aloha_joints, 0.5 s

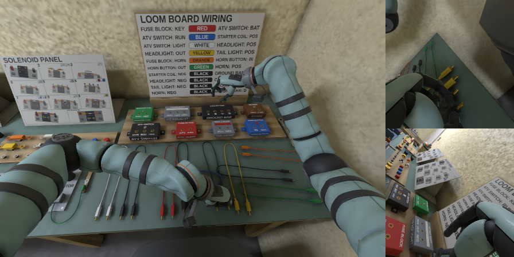R joints 51 31 -10 89 98 -90 0, 579 -121 202, 17 30 -94, 47 81 34, 12, tips 13 22 104, 13 56 105, 5 37 63. L joints 71 26 -86 119 63 -61 46, 267 -92 20, -1 0 -100, -9 100 1, 2, tips 15 -28 91, 18 -47 92, 5 -38 54. Torso joints 278. Base. Head -3 43. Camera 123 -5 544, 67 -4 -74, -5 -100 0
[1.239, 0.458, -1.493, 2.077, 1.108, -1.058, 0.804, 0.02, 0.015, -0.028, 0.091, 0.018, -0.047, 0.092, 0.005, -0.038, 0.054, 0.891, 0.543, -0.168, 1.558, 1.710, -1.572, -0.008, 0.15, 0.013, 0.022, 0.104, 0.013, 0.056, 0.105, 0.005, 0.037, 0.063, 0.278, 0.000, 0.000, 0.000, -0.052, 0.748]

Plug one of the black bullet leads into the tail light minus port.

[1.437, 0.582, -1.319, 2.209, 1.360, -1.049, 0.833, 0.00, 0.017, -0.044, 0.082, 0.019, -0.031, 0.081, 0.005, -0.037, 0.054, 0.891, 0.543, -0.168, 1.559, 1.710, -1.572, -0.008, 0.15, 0.013, 0.022, 0.104, 0.013, 0.056, 0.105, 0.005, 0.036, 0.063, 0.278, 0.000, 0.000, 0.000, -0.052, 0.748]
